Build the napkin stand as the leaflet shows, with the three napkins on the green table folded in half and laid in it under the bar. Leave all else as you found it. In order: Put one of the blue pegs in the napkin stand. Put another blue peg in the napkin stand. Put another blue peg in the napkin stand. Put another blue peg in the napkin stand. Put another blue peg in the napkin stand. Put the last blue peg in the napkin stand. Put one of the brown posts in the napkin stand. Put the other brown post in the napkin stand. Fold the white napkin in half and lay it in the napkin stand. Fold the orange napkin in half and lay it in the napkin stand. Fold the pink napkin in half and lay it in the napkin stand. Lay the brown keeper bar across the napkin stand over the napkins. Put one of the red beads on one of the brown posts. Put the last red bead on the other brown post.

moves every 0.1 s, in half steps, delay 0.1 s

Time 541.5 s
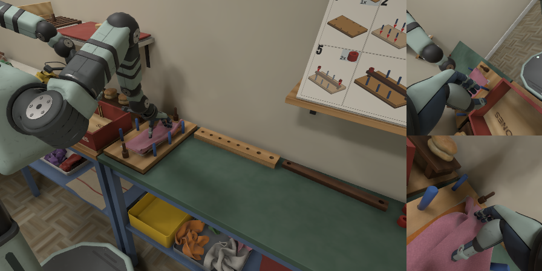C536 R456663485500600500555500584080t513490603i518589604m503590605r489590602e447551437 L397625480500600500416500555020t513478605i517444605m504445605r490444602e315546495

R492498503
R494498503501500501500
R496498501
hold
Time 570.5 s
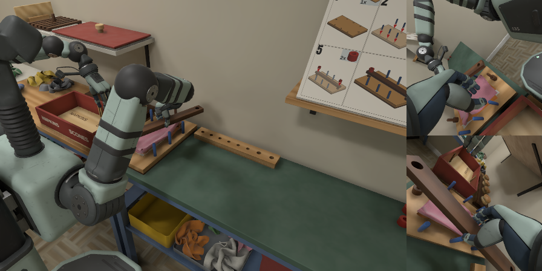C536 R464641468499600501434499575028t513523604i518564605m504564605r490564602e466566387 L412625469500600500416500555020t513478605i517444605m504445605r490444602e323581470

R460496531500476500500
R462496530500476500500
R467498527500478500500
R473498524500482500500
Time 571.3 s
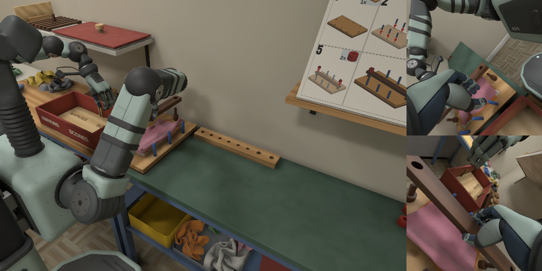C536 R452641479500600500416500554028t513523604i518564605m504564605r490564602e466572400 L412625469500600500416500555020t513478605i517444605m504445605r490444602e323581469

R494496503501496501500
R499498499
R501498496500500500500
hold
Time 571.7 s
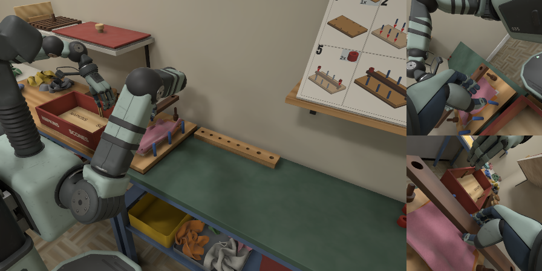C536 R451641479499600501415499553028t513523604i518564605m504564605r490564602e466573401 L412625469500600500416500555020t513478605i517444605m504445605r490444602e323581469

R500498497t502527489
R501502499
R503506500
R504510499
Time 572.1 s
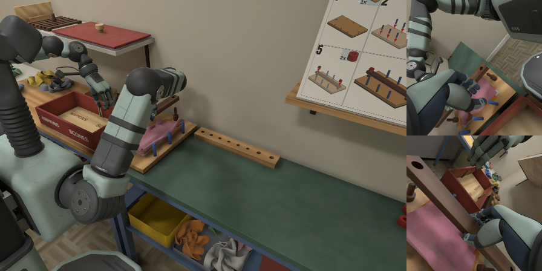C536 R451641479499600500415499553028t513523604i518564605m504564605r490564602e466573401 L412625469500600500416500555020t513478605i517444605m504445605r490444602e323581470

R504512499499500501500
R504514499
R504516501
R503518500
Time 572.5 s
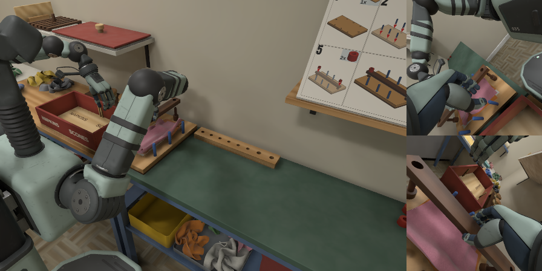C536 R452645480499600500415499553028t513523604i518564605m504564605r490564602e467575403 L412625469500600500416500554020t513478605i517444605m504445605r490444602e323581470

R501514499
R500508497
R500504497
R500502497
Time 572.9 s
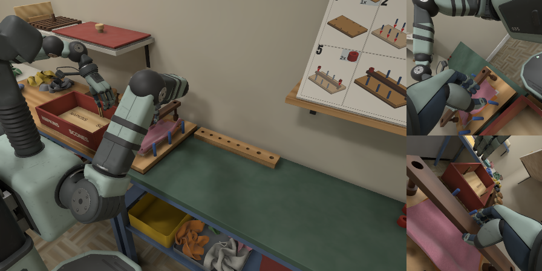C536 R452648480499600500415499553028t513523604i518564605m504564605r490564602e467576404 L412625469500600500416500555020t513478605i517444605m504445605r490444602e323581470

hold
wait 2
Rt503527489m500493497
hold
R501498496
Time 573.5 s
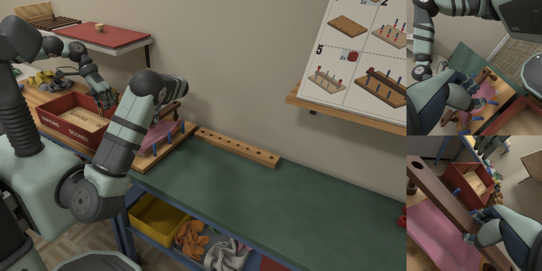C536 R452648480499600500415499553028t514523604i518564605m504564604r490564602e467576404 L412625469500600500416500555020t513478605i517444605m504445605r490444602e323581470

hold
hold
hold
R500498497
R500502497
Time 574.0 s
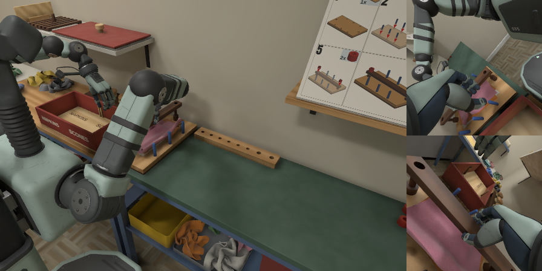C536 R452648480499600500415499553028t514523604i518563605m504564604r490564602e467576404 L412625469500600500416500555020t513478605i517444605m504445605r490444602e323581470

R500504497
R500506497
R500506497
R500506497
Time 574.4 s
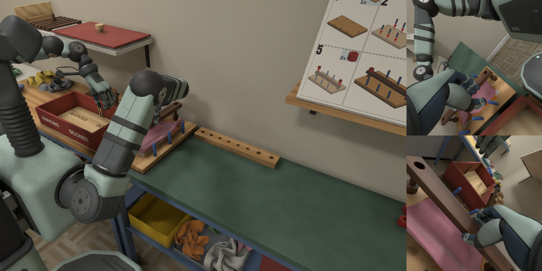C536 R452649480499600500415499553028t514523604i518563605m504564604r490564602e467576404 L412625469500600500416500555020t513478605i517444605m504445605r490444602e323581470

R500504497t501527489
R500504497
R500506497
R500506497
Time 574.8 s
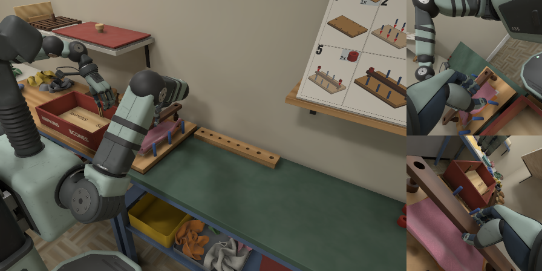C536 R453651480499600500415499553028t514523604i518563605m504564604r490564602e467576405 L412625469500600500416500555020t513478605i517444605m504445605r490444602e323581470

R500506497
R499508499
R499510499
R500508497
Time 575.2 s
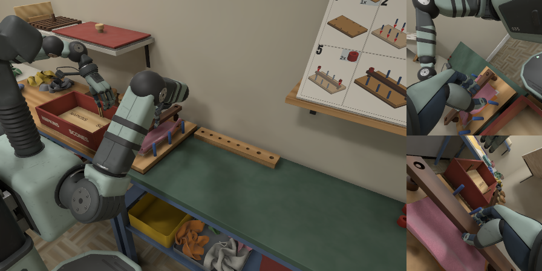C536 R452653480499600500415499553028t514523604i518563605m504564604r490564602e467577406 L412625469500600500416500555020t513478605i517444605m504445605r490444602e323581469

R500508497
R500510497
R500510497
R500510497t500527489m500494499
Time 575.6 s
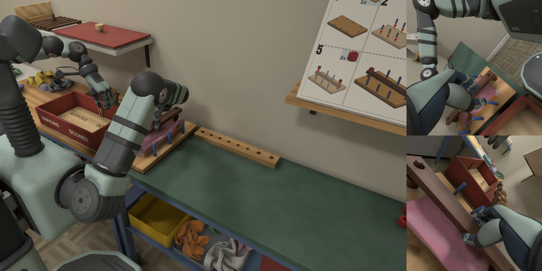C536 R452656480499600500415499553028t514523604i518563605m504564604r490564602e467578407 L412625469500600500416500555020t513478605i517444605m504445605r490444602e323581469

R500508497
R500508497
R500506497
R500504497
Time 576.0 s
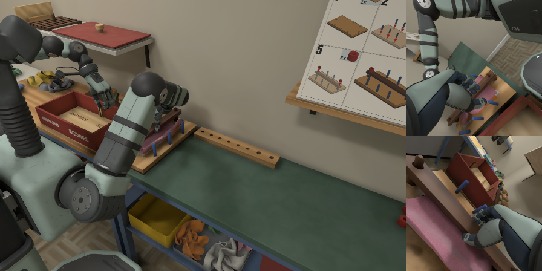C536 R452658480499600500415499553028t513523604i518563605m504564604r490564602e467578407 L412625469500600500416500555020t513478605i517444605m504445605r490444602e323581470

R499504499
R499504499
R500504497
R500506497
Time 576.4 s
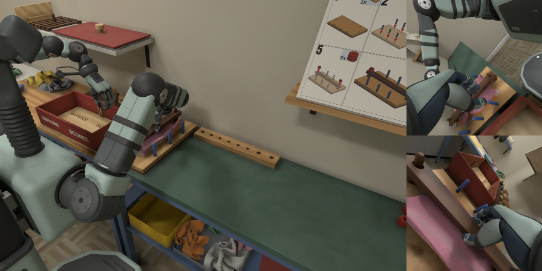C536 R452659480499600500415499553028t513523604i518563605m504564604r490564602e467579408 L412625469500600500416500555020t513478605i517444605m504445605r490444602e323581470

R500498497
hold
hold
hold
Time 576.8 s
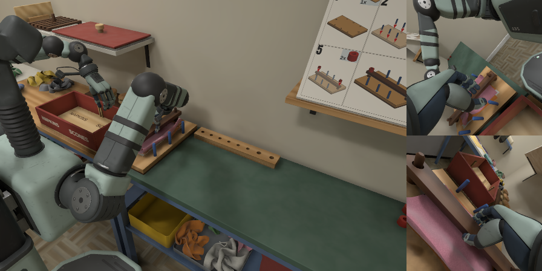C536 R452659480499600500415499553028t513523604i518563605m504564604r490564602e467579408 L412625469500600500416500555020t513478605i517444605m504445605r490444602e323581470

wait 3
R499498496
R497498494
R497498492
R496498490
R494500489
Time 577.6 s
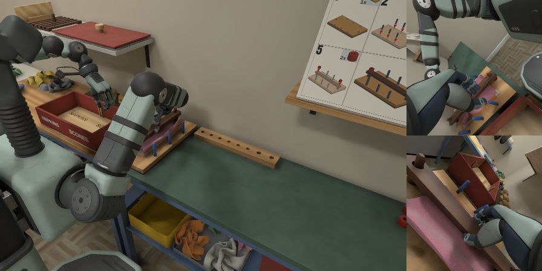C536 R452659479499600500415499553028t513523604i518563605m504564604r490564602e467578407 L412625469500600500416500555020t513478605i517444605m504445605r490444602e323581470

R493500487
R492502486
R490502484
R489502483
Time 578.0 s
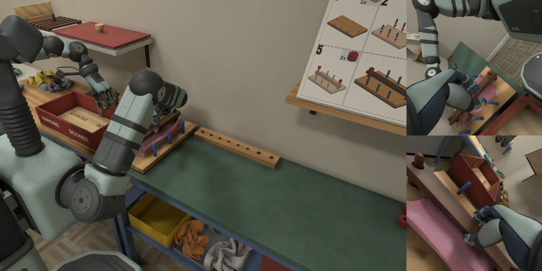C536 R451659478499600500415499553028t511523604i517563605m504564604r490564602e466576406 L412625470500600499416500555020t513478605i517444605m504445605r490444602e323581470

R487502482t506527490
R489502483
R492502486
R493502487
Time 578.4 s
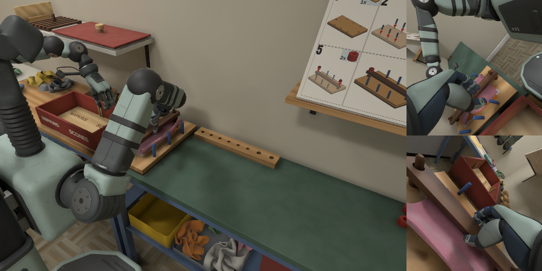C536 R450659476499600500416499553028t509523604i517563605m504564604r490564602e465575405 L412625470500600499416500555020t513478605i517444605m504445605r490444602e322581469

Rt507528489i500482496m500493498
hold
hold
R494502489t508528489
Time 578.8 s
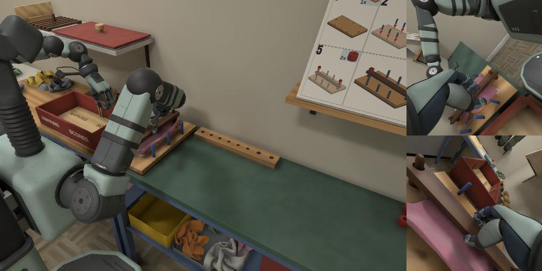C536 R450659476499600500415499553028t510523604i517563605m503564604r490564602e465575405 L412625470500600499416500554020t513478605i517444605m504445605r490444602e323581469

R492502486
R490502484
R490502482
R490502482t509528489r500496499
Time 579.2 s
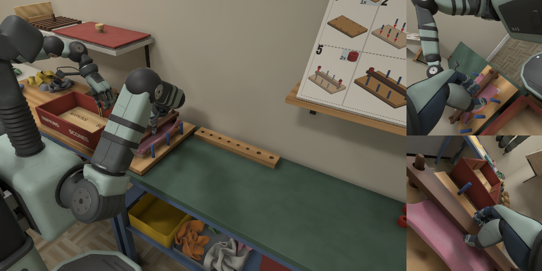C536 R449658475499600501415499553028t510523604i516563605m503564604r490564602e465575404 L412625470500600499416500555020t513478605i517444605m504445605r490444602e323581469

R489502483
R490502484
hold
R496502493t510528489
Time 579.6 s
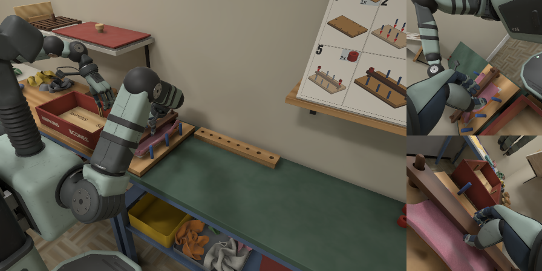C536 R449659474499600500415499553028t510523604i516563605m503564604r490564601e464574404 L412625469500600499416500555020t513478605i517444605m504445605r490444602e323581469

R500502497
R501502501
R504502504
R506500506
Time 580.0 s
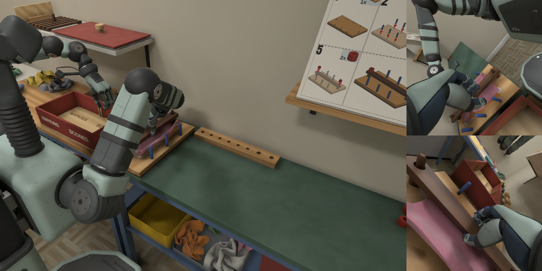C536 R449659474499600500415499552028t513523604i517563605m504564604r490564601e465575405 L411625469500600500416500555020t513478605i517444605m504445605r490444602e323581469

R506500506
R504500504500502500500
hold
hold
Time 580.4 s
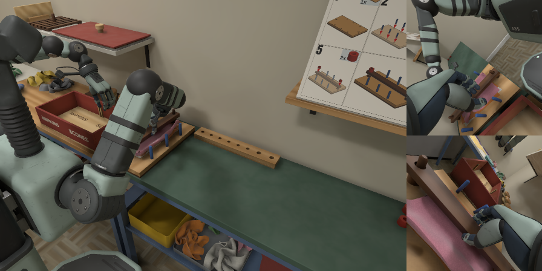C536 R450659475499600499415499552028t514523604i518563605m504564604r490563601e465576405 L411625469500600500416500554020t513478605i517444605m504445605r490444602e323581469

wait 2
R500502497
R500504497
hold
R500506500
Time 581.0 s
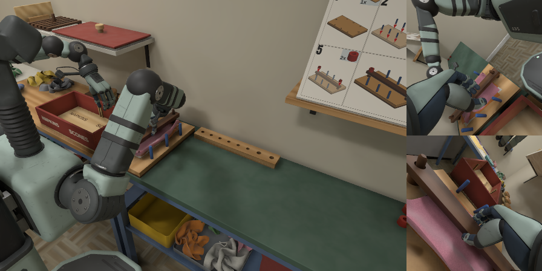C536 R450659475499600500415499552028t514523604i518563605m504564604r490563601e465576406 L411625469500600500416500555020t513478605i517444605m504445605r490444602e323581470

hold
R501508499
hold
R500498500500500500500
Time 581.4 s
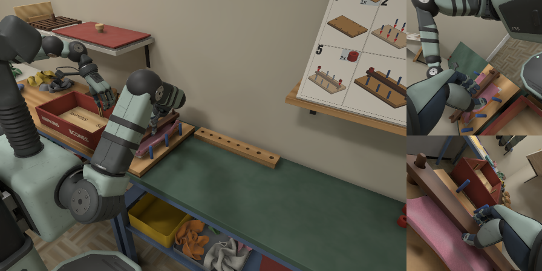C536 R450659475499600500415499552028t514523604i518563605m504564604r490563601e465576406 L412625469500600500416500555020t513478605i517444605m504445605r490444602e323581470

hold
R501500499500502500500
R500500497t504528488m500494499
hold
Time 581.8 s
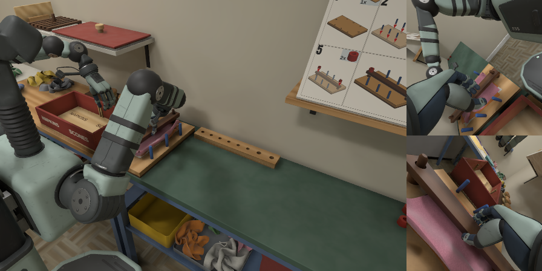C536 R450659476499600500415499552028t514523604i518563605m504564604r490563601e465576406 L412625469500600500416500555020t513478605i517444605m504445605r490444602e323581470

hold
R499500499t504523492i499485497m500495499r500497500
R497502500t501509498i500494499m500498500r500499500
R496500501t500499500i501500500m500500499r500500499
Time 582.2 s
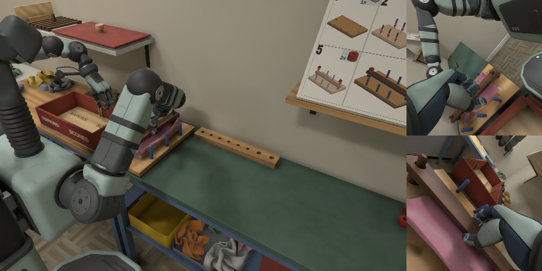C536 R450659476499600500415499552028t514523604i518564605m504564605r490564601e465576406 L412625469500600500416500555020t513478605i517444605m504445605r490444602e323581470

R496500501i500501500m500501500r500501500
hold
R499498499t501500500i499501500m500502500r500502500
R497488497t500498500i500503500m500503500r500503500
